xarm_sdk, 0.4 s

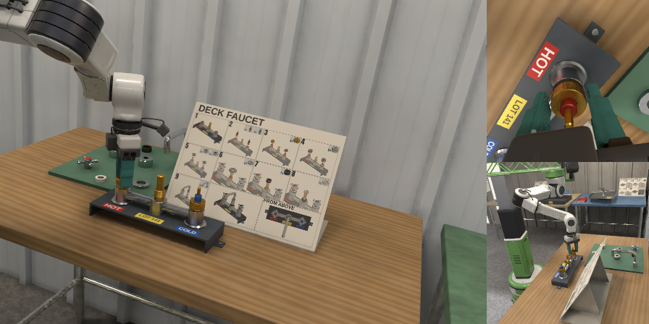R 456 -351 100, 0 0 -100, 88 48 0, 43. Base. Camera -639 -658 606, 94 2 -35, 7 -99 14
arm.set_servo_cartesian([455.5, -350.6, 100.1, 179.9, 0.0, 118.8])
arm.set_gripper_position(390)
base.move(0.0, 0.0, 0.0)

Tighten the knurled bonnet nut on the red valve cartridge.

arm.set_servo_cartesian([455.8, -350.7, 100.2, 179.9, 0.0, 134.7])
base.move(0.3, 0.2, 0.0)
